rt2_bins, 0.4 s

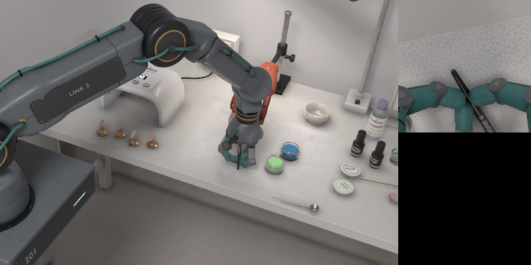R 427 507 2, 0 0 -100, -75 66 0, 4, tips 0 -8 133, 12 7 133, -7 3 133. Camera 705 -564 968, -28 73 -62, 92 39 5

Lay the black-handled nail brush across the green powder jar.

0 129 125 140 128 128 128 255 128 129 127 126 127 127 130 127 127
